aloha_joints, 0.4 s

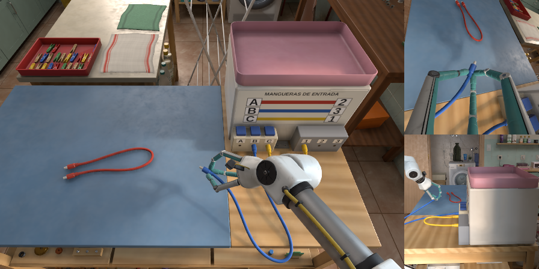R joints 60 114 -57 129 131 -44 43, 453 -387 103, 46 54 -70, 76 -65 0, 7, tips 0 -14 198, 7 7 198, 0 5 195. Torso joints 260. Camera 90 -315 771, 61 -7 -79, -12 -99 0
[1.048, 1.983, -0.990, 2.252, 2.293, -0.771, 0.754, 0.04, 0.000, -0.014, 0.198, 0.007, 0.007, 0.198, 0.000, 0.005, 0.195, 0.260]

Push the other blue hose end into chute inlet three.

[1.054, 2.088, -1.079, 2.115, 2.340, -0.716, 0.745, 0.15, 0.000, 0.011, 0.188, -0.020, -0.012, 0.183, 0.021, -0.012, 0.182, 0.260]
